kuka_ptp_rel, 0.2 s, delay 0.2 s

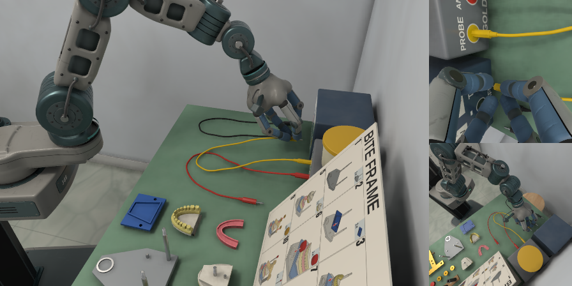R joints -4 -8 21 104 17 27 -117, 730 38 63, 49 -15 -86, -38 85 -36, 20, tips 0 -26 158, 13 0 159, 0 12 159, -18 0 157. Torso joints 523. Base. Camera 533 -683 607, 1 78 -62, 100 -3 -2

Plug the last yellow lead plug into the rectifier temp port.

PTP_REL {A1 0.28, A2 0.25, A3 1.57, A4 -2.25, A5 -0.26, A6 0.59, A7 -0.61}
GRIP(4.6)
